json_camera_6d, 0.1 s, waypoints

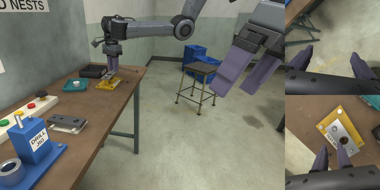R -150 -138 840, -2 89 46, -77 -30 56, 25. L 165 -15 285, -32 80 50, 82 -3 57, 94. Camera 364, 2 -89 -46
{"right": {"position": [-0.150, -0.138, 0.840], "rotation": [-0.637, 0.343, -0.690, -0.771, -0.302, 0.561], "gripper": 0.025}, "left": {"position": [0.165, -0.015, 0.285], "rotation": [-0.476, -0.593, 0.650, 0.821, -0.034, 0.570], "gripper": 0.094}}

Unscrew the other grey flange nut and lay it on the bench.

{"right": {"position": [-0.175, -0.131, 0.827], "rotation": [-0.955, 0.119, -0.271, -0.296, -0.440, 0.848], "gripper": 0.025}, "left": {"position": [0.165, -0.015, 0.285], "rotation": [-0.480, -0.592, 0.647, 0.818, -0.037, 0.573], "gripper": 0.094}}
